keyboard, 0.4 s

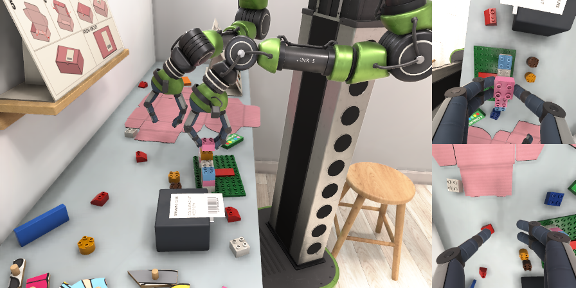R -137 417 853, -10 99 0, 99 10 -4, 43, tips 0 -31 145, 12 29 146, -12 29 146. L -7 399 698, 0 100 0, -99 0 -12, 25, tips 0 21 144, 12 -21 146, -12 -21 146. Base. Camera 1281, 2 50 86, 100 -3 0

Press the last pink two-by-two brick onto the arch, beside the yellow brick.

R> a83 f27 w60 k1 e8 j3 x1 L> f7 x15 middle 0 1 -1
